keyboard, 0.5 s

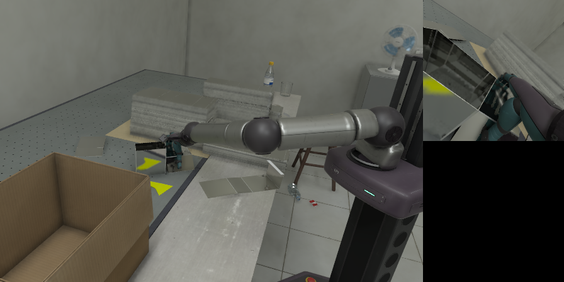R -100 650 1231, -11 97 23, -40 -26 88, 96, tips 16 -32 110, 21 125 111, 4 124 114, -13 123 111, -29 117 92. Camera 679, 4 42 91, 100 -8 0

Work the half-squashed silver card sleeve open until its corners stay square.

> d1 r2 s2 i1 j1 thumb -1 1 0 index 0 -1 1 ring 0 1 -1
